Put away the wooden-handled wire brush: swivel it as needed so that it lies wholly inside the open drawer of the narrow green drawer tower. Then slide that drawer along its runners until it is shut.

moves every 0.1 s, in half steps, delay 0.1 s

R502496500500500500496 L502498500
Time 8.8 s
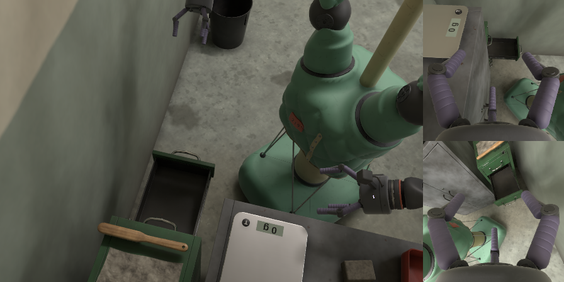C561 R492731465485550415401498517102e553631505 L569718334415550516493460591102e655621370

R500498492
R496502482502498500493
R491508458506494500500
R485514434508492500496
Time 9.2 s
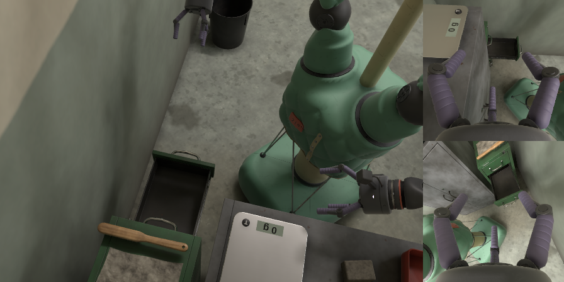C561 R491731462486551415401498515095e552631505 L569718334415550516493460591102e655621370

R480518408512490500500
R474524388514488500496
R470526375514486500500
R470528369514486500496
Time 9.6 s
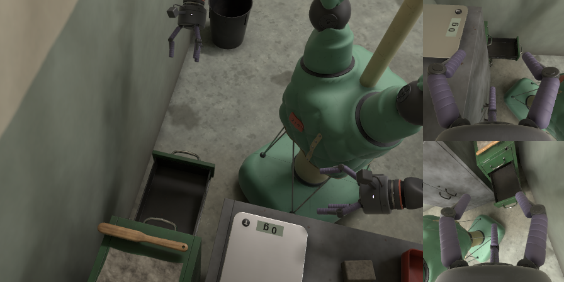C561 R487736445492557418400497508087e546632500 L569718334415550516493460591102e655621370

R470530367514486502500
R470530367516488502495
R470530367516488504500
R470530367514488504496
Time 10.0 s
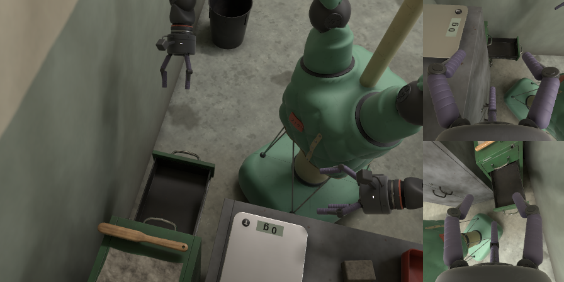C561 R482740426497563423400497500077e539635494 L569718334415550516493460591102e655621370

R470530365514488504500
R470530365514490504500
R472530365512490506500
R472530365512490506497
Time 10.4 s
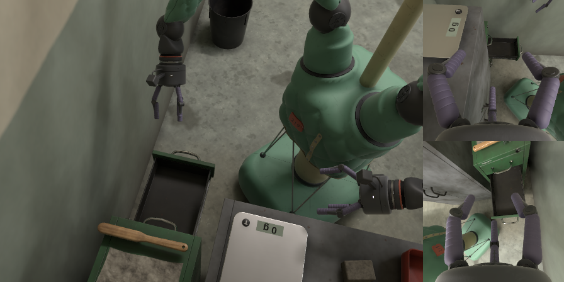C561 R477747400502571429400495492073e527642478 L569718334415550516493460591102e655621370

R472530365510490506500
R472530365510492508500
R474532366510492508500
R474532368510492510500
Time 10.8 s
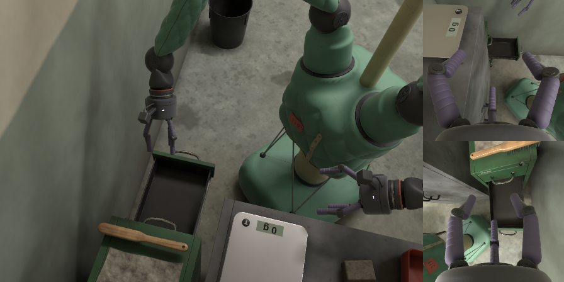C561 R472752380503575433401492486070e521647466 L569718334415550516493460591102e655621370

R474532368510492510500
R474532366508492510500
R476532372506494510500
R478530382506494510500
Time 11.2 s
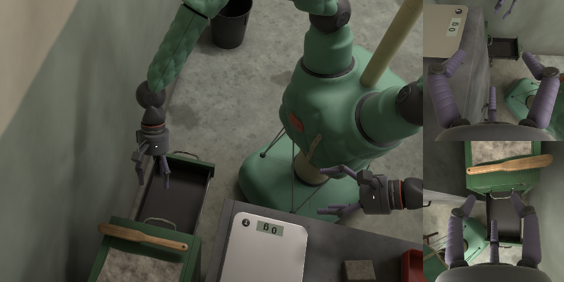C561 R468758357503578438403488481070e516656448 L569718334415550516493460591102e655621370

R482524402506496508500
R485518426504496506500
R491510452
R496504476500500504500
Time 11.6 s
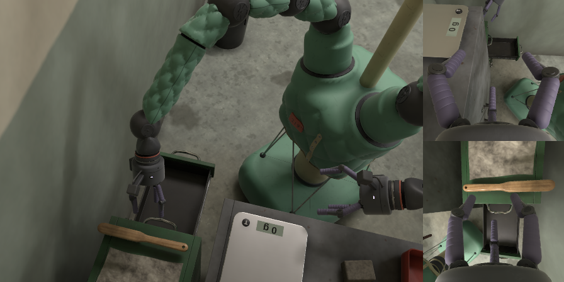C561 R465762341501581441404485477070e515667434 L569718334415550516493460591102e655621370

hold
hold
R500496504
hold
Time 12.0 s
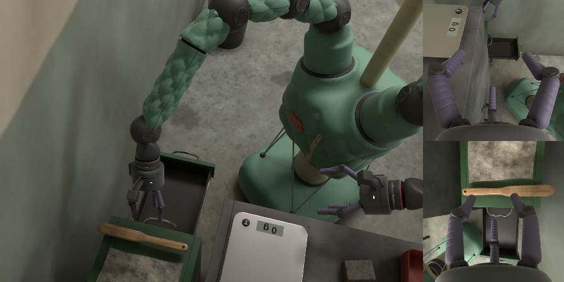C561 R465763339500581441404484477070e515669431 L570718334415550516493460591102e655621370

hold
hold
hold
R500494504
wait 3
R502504496
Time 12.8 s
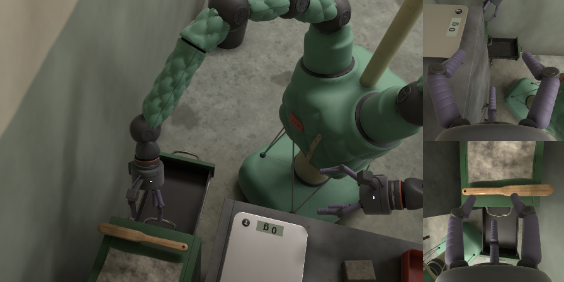C561 R465762339500581441404484478070e515668432 L569718334415550516493460591102e655621370

R504516488
R506534474500498500500
R507552464500498500497
R507564456
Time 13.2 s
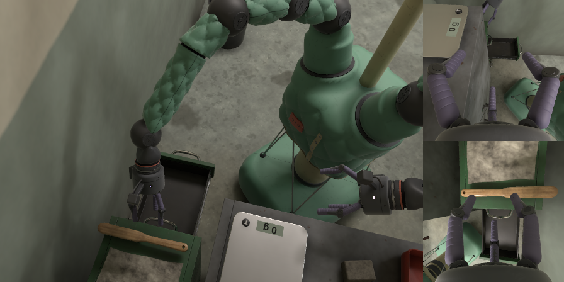C561 R465767336501581441404484477070e514673428 L570718334415550516493460591102e655621370

R507568452500498500500
R507562456498498500493
R505552462498500500492
R503542472
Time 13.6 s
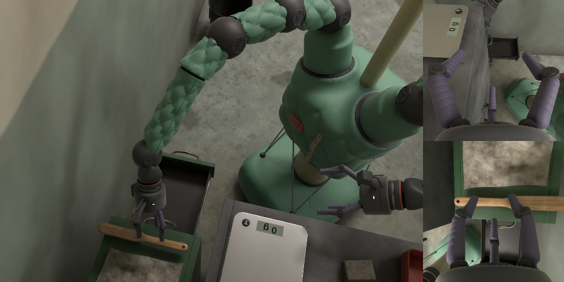C561 R466779328502581441404484476059e514685421 L569718334415550516493460591102e655621370

R502532478
R502522486
R502514492
hold
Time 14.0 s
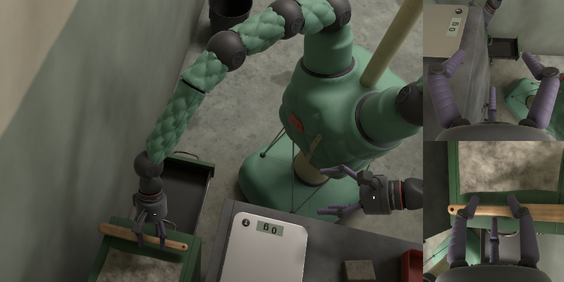C561 R466784325502581441404484476059e515690419 L570718334415550516493460591102e655621370

R500500500
hold
R500496502500500500460
R502496502500500500460
R502496502500500500460
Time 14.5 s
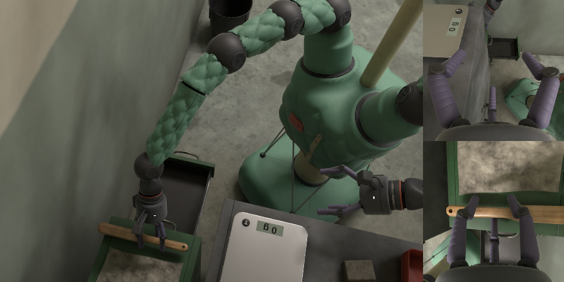C561 R466784325502581441404484476059e515691418 L570718334415550516493460591102e655621370

hold
R500496502500500500460
R500498502500500500460
R500496502500500500469
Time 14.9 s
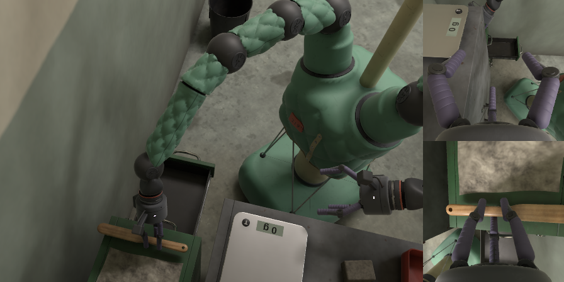C561 R466784324502581441404484476031e515691418 L570718334415550516493460591102e655621370

hold
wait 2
R500490502
R502482504
R506466510
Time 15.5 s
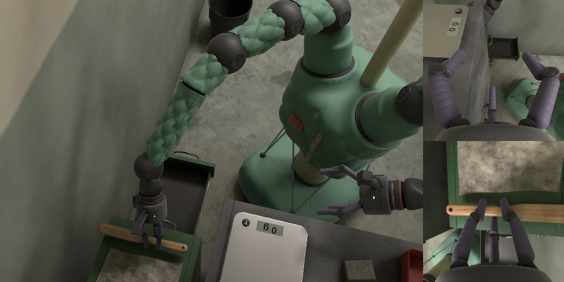C561 R466784325502581441404485476030e515691418 L569718334415550516493460591102e655621370

R510454518
R514446526
R517446532
R517454532
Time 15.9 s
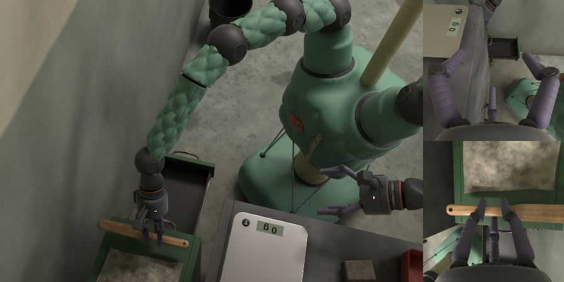C561 R468777327502581441404484476030e515681422 L570718334415550516493460591102e655621370

R515466528
R510480518
hold
hold
